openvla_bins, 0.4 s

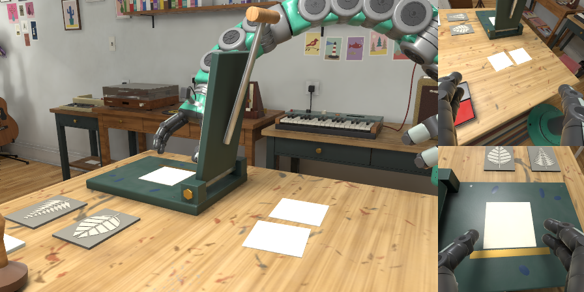R -97 11 865, -40 86 -33, -86 -22 47, 88, tips 0 -53 146, 12 52 146, -12 52 147. L 247 -20 364, -36 39 85, 84 -26 48, 126, tips 0 75 145, 12 -74 147, -12 -74 147. Camera 308, -1 -97 -26

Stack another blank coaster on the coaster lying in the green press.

180 106 173 115 127 139 181 128 128 128 128 128 128 128 128 128 128 128 128 128 128 128 255 128 128 128 128 128 128 128 128 128
